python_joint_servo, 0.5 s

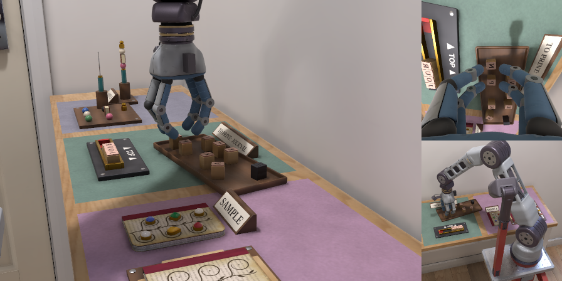R joints -41 29 108 -1 43 31, 704 343 50, 0 -1 -100, 98 19 0, 26, tips 18 -21 147, 18 21 146, -18 21 147, -18 -21 147. Torso joints 321. Camera 488 -463 288, 31 90 -30, 95 -33 -1
arm.servo_j([-0.719, 0.511, 1.893, -0.009, 0.744, 0.532])
arm.gripper.move(0.026)
arm.move_thumb(0.018, -0.021, 0.147)
arm.move_index(0.018, 0.021, 0.146)
arm.move_middle(-0.018, 0.021, 0.147)
arm.move_ring(-0.018, -0.021, 0.147)
torso.move(0.321)

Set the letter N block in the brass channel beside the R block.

arm.servo_j([-0.719, 0.523, 1.901, 0.002, 0.721, 0.533])
arm.move_index(0.018, 0.021, 0.147)
